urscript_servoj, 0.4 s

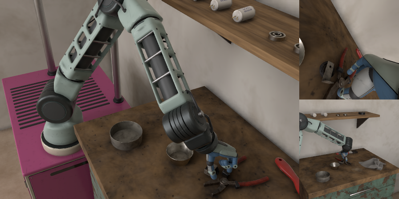R joints 116 -31 124 107 -101 -56 53, 824 244 40, 30 0 -96, 1 100 1, 23, tips 13 15 105, 13 64 105, 6 37 63, -8 34 55, -18 33 50. Camera 1228 -186 682, -72 37 -58, 46 89 0
servoj([2.0304, -0.5393, 2.1662, 1.8616, -1.7689, -0.9751, 0.9193])
rq_move(182)
set_thumb([0.013, 0.015, 0.105])
set_index([0.013, 0.064, 0.105])
set_middle([0.006, 0.037, 0.063])
set_ring([-0.008, 0.034, 0.055])
set_little([-0.018, 0.033, 0.050])

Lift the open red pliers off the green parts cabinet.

servoj([2.0291, -0.5393, 2.1650, 1.8628, -1.7695, -0.9744, 0.9219])
rq_move(150)
set_thumb([0.013, 0.006, 0.105])
set_index([0.013, 0.073, 0.105])
